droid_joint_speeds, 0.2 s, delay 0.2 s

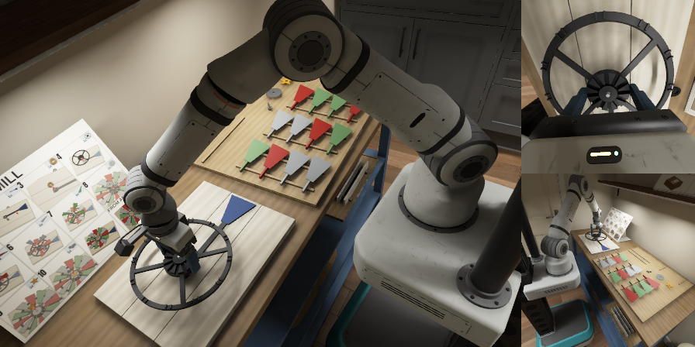R joints -47 40 93 1 47 132, 457 430 67, 0 1 -100, 100 8 0, 79. Torso joints 512. Base. Camera -30 615 744, 51 -50 -70, -78 -61 -13

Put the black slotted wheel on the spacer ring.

[0.00, 0.01, 0.01, 0.00, -0.02, 0.00, 0.37, 0.000, 0.000, 0.000, 0.00]
